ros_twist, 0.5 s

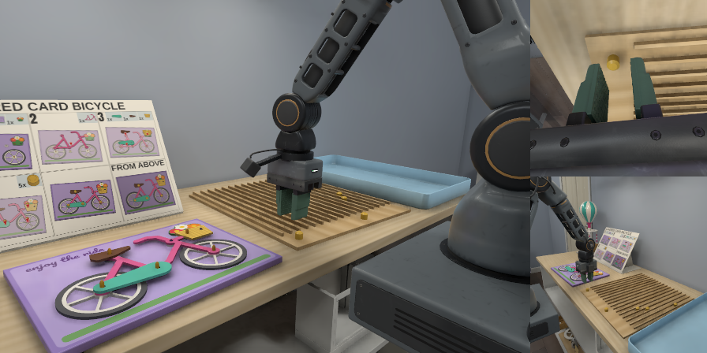R 391 93 68, 0 1 -100, 100 6 0, 26. Base. Camera -81 584 291, 73 -65 -23, -66 -75 2

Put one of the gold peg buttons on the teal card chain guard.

twist: {linear: {x: -0.016, y: -0.023, z: -0.021}, angular: {x: 0.00, y: 0.00, z: 0.00}}
gripper: {position: 0.026}
cmd_vel: {linear: {x: 0.000, y: 0.000}, angular: {z: 0.000}}
